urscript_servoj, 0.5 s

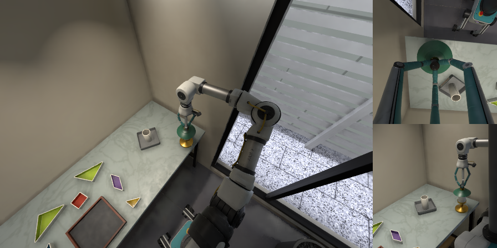R joints -12 121 15 91 -61 83 115, 499 -440 215, 0 0 -100, 28 96 0, 21, tips 0 -17 198, 15 8 199, -13 9 199. Torso joints 260. Base. Camera 130 -63 975, 41 -42 -81, -72 -70 0
servoj([-0.2111, 2.1193, 0.2625, 1.5916, -1.0587, 1.4568, 2.0136])
rq_move(225)
set_thumb([0.000, -0.017, 0.198])
set_index([0.015, 0.008, 0.199])
set_middle([-0.013, 0.009, 0.199])
set_torso([0.260])
set_base([0.000, 0.000, 0.0000])

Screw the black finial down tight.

servoj([-0.1885, 2.1590, 0.2001, 1.5932, -1.0142, 1.4202, 2.4567])
rq_move(221)
set_thumb([0.000, -0.018, 0.198])
set_index([0.017, 0.009, 0.199])
set_middle([-0.015, 0.010, 0.199])
set_base([0.000, 0.000, -0.0002])
